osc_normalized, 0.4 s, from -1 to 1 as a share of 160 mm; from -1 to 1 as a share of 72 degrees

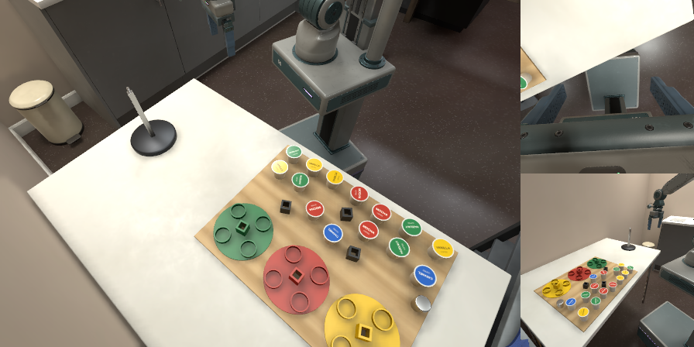R 413 15 285, 0 0 -100, 0 -100 0, 110. Base. Camera 659 734 743, -23 -49 -84, -88 47 -3

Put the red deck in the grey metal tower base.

[0.000, 0.007, 0.001, 0.000, 0.000, 0.000, -1.00, -0.304, -0.025, 0.136]
